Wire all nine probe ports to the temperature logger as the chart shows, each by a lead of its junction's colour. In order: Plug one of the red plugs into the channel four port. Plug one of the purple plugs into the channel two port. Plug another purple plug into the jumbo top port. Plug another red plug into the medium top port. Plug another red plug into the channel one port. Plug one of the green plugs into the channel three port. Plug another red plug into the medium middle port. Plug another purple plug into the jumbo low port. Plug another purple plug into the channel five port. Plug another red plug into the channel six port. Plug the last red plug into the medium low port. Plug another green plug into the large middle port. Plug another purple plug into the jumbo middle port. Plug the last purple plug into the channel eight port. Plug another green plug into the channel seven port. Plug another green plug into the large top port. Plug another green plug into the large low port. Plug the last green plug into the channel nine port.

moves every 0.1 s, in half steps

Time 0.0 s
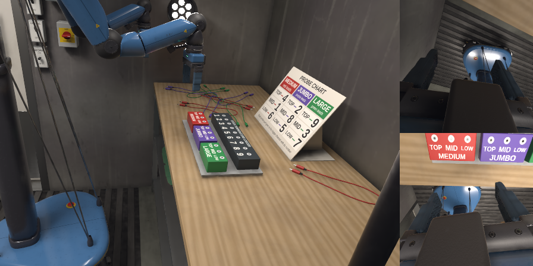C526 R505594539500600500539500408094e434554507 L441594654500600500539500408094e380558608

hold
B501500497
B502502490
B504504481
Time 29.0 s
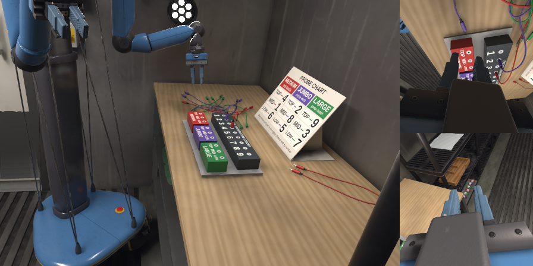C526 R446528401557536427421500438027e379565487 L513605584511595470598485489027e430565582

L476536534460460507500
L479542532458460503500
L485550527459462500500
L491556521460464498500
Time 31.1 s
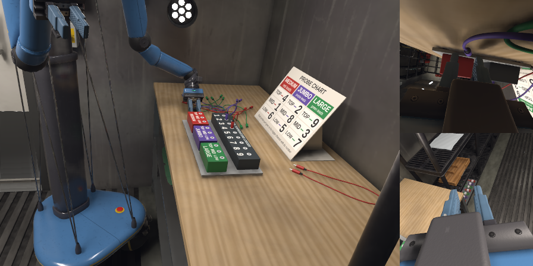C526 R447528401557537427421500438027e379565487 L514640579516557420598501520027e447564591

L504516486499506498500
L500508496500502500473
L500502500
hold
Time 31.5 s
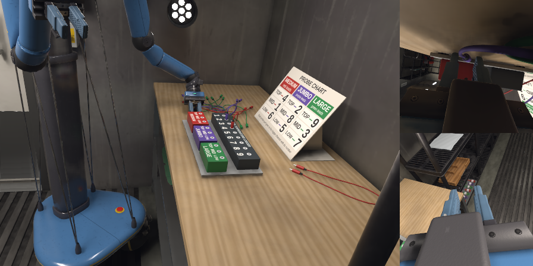C526 R446528401557536427421500438027e379565487 L514643576513557419599500516028e450563592

hold
L499502498500500500500
hold
hold
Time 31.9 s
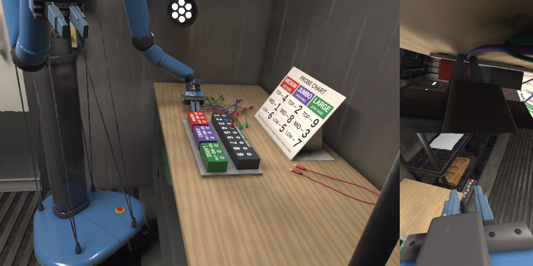C526 R446528401557536427421500438027e379565487 L515643576514557419599500517011e449563592

hold
hold
L495498519
L491492537
L495472535
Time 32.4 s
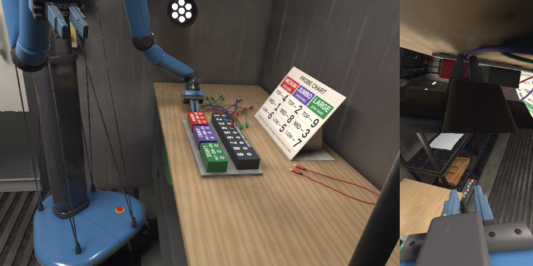C526 R446528401557537427421500438027e379565487 L514643580514557419599500517011e450563593

L496454521502502499500
L494442510506508499500
L495436507512514500500
L496432505518520499500
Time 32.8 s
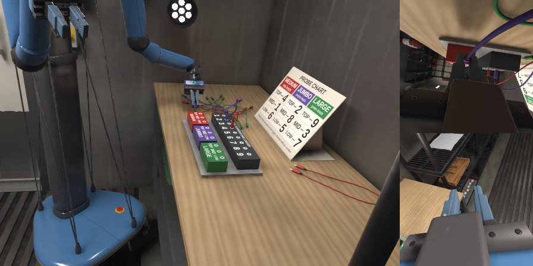C526 R446528401557536427421500438027e379565487 L513633583511560421599499513011e444564590

L496428500523526496500
L497426495527530494500
L498426488530534492500
L501430481533534486500
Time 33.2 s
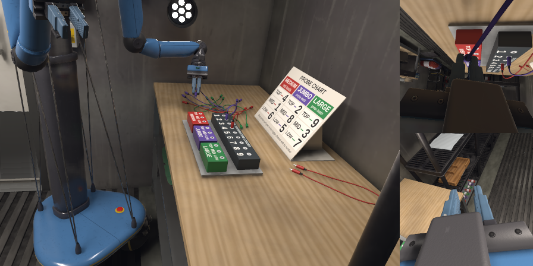C526 R447528401557536427421500438027e379565487 L512617583499574433600495493011e441565587

L504434475535534480500
L505440465535536476500
L509444458535538473500
L509452451534540474500
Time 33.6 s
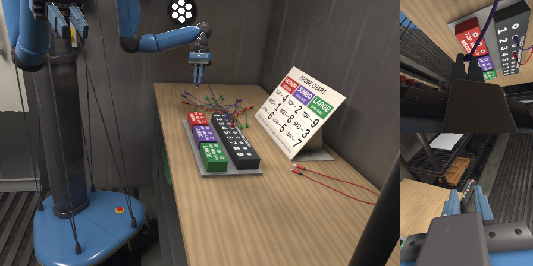C526 R446528401557536427421500438027e379565487 L513601576498592460590484459011e438565584

L511462446532540475500
L510470441531542478500
L510478437530544481500
L513486433529544481500
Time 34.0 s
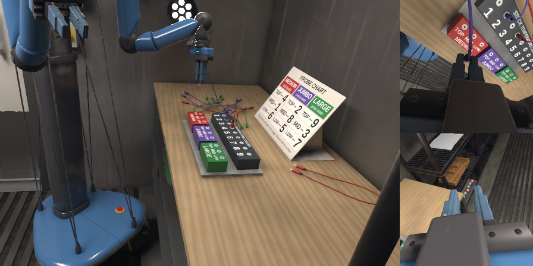C526 R446528401557536427421500438027e379565487 L515595565505598481572483433011e438565583

L513492430528542480500
L515496429526542474500
L518502426523542468500
L517510421520542466500
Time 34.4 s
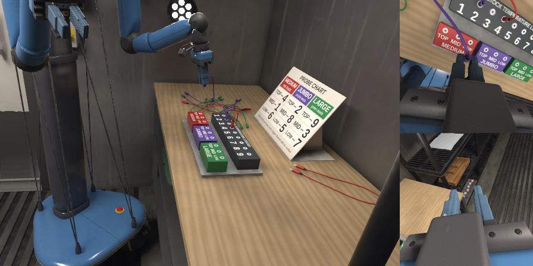C526 R447528401557537427421500438027e379565487 L519594547522597500540491409011e439565581

L517520421517540465500
L515536429515538466500
L514552439512536468500
L512562456508530473500
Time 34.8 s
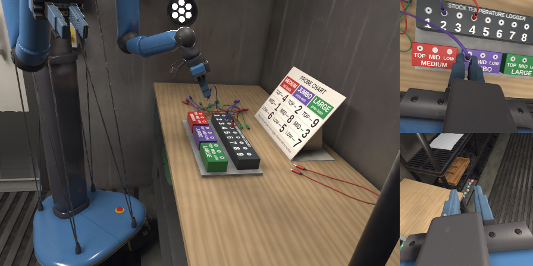C526 R446528401557536427421500438027e379565487 L522601531547588502510497401011e436565582

L509566474505524476500
L504562486504518482500
L502556495503512489500
L500546500
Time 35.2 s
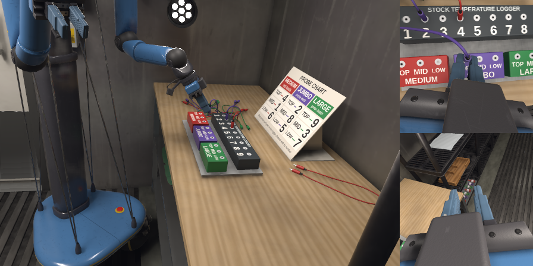C526 R446528401557536427421500438027e379565487 L524613527558582498496500400011e433565585

L498534501
L500518500
L500506500
hold
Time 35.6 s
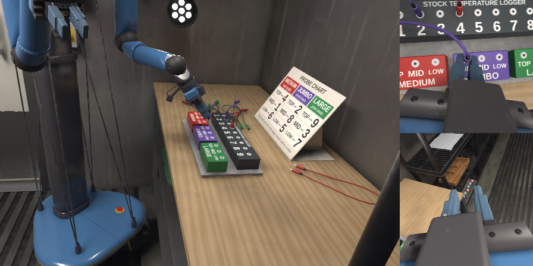C526 R447528401557536427421500438027e379565487 L524619526558581497495501400011e433565585

hold
hold
hold
L501508502
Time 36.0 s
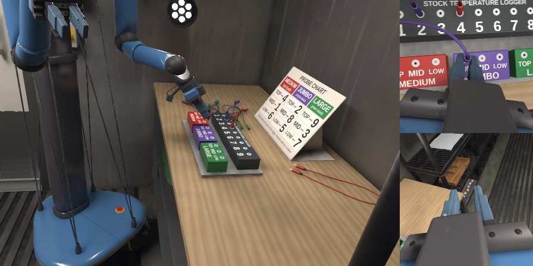C526 R446528401557536427421500438027e379565487 L524620527558581497495500400011e433565585

L500518504
L500522504
L500520500
L500518500
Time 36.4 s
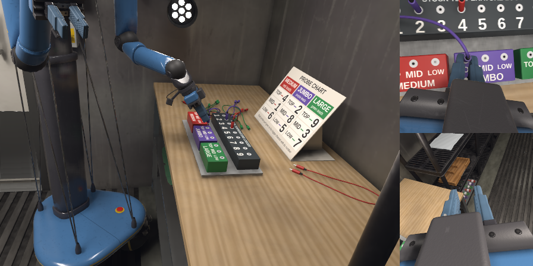C526 R446528401557536427421500438027e379565487 L524624527558581497495501400011e433565584

L500514500
L500512500
L500510500
hold
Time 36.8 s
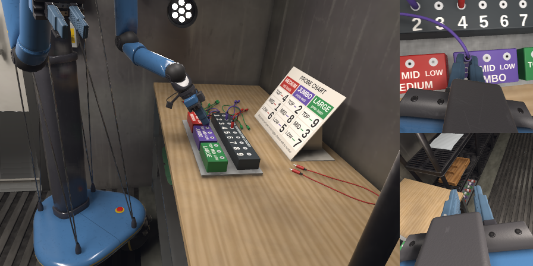C526 R446528401557536427421500438027e379565487 L524627527558581497495500400011e434565584

hold
L498502501500500500500
hold
hold
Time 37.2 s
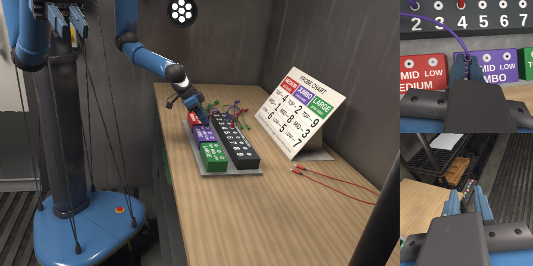C526 R446528401557536427421500438027e379565487 L524627527559581497495500400011e433565584

L498508501
L498516504501500502500
L494524506503500505500
L490528510504500507500
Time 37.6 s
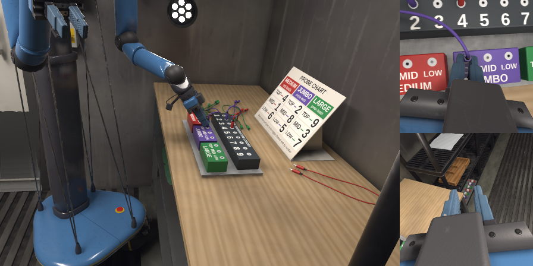C526 R446528401557536427421500438027e379565487 L524628527559581497494501400011e434565584

L488530511505500509500
L491526512
hold
L491522512
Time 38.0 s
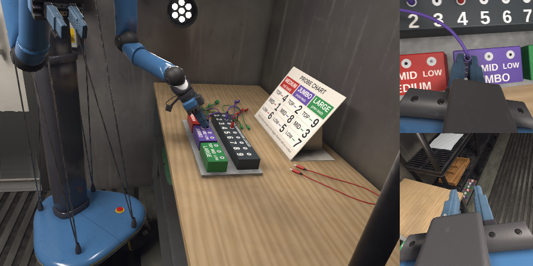C526 R446528401557536427421500438027e379565487 L523630527559581497494501400011e434565584

L495512507501498506500
L499504503499498503500
L501502502
hold
